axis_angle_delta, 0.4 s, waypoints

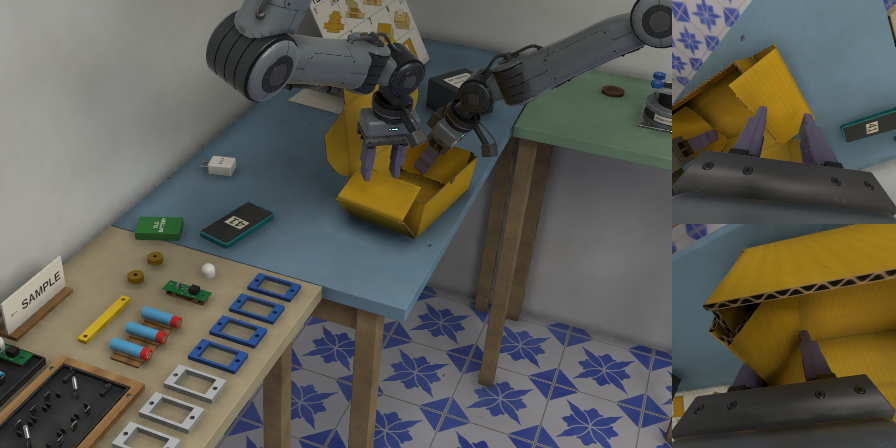R 314 -153 41, 44 15 -89, -37 93 -3, 40. L 208 61 135, 16 -3 -99, 32 95 2, 44. Base. Camera -846 955 913, 67 -51 -54, -58 -81 4

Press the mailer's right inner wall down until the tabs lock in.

right position: -0.1 -0.2 -0.2; rotation: -0.99 -0.01 0.15 0.2; gripper: 4.0
left position: 2.6 -6.8 -1.1; rotation: 0.11 0.16 -0.98 43.9; gripper: 7.8
base: 0.0 0.0 0.0
